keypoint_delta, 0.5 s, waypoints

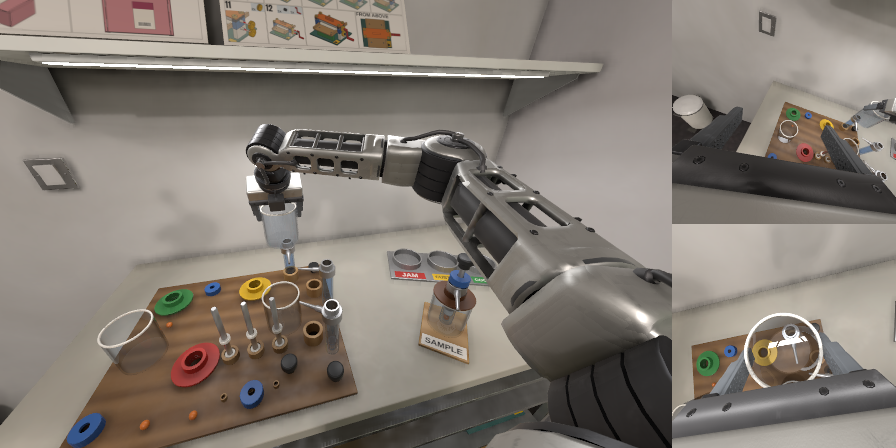R -143 248 508, -13 85 51, 97 0 24, 87. L -433 61 114, -31 54 78, 93 -1 38, 110. Base. Head -34 29. Camera 1370, 0 48 88, 100 0 0

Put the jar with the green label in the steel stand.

R670527561543500536538500470 L500500500501500500501499500
